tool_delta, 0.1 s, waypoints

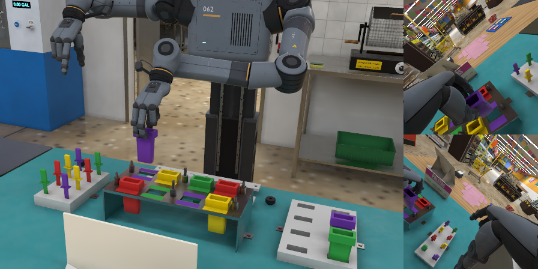R -370 253 1203, 0 100 0, -25 0 -97, 71, tips 17 -13 122, 29 105 124, 6 44 75, -13 40 67. L -137 391 1061, 0 100 -1, 33 1 94, 27, tips 17 -25 123, 26 -69 124, 6 -69 124, -13 -42 57. Base. Camera 622, 1 35 94, 100 -4 0

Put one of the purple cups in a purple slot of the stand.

R502500499500500500501t500500500i500501500m500500500r500500500 L501502512499500499486t501486496i499507498m500507497r500501500 B500500500
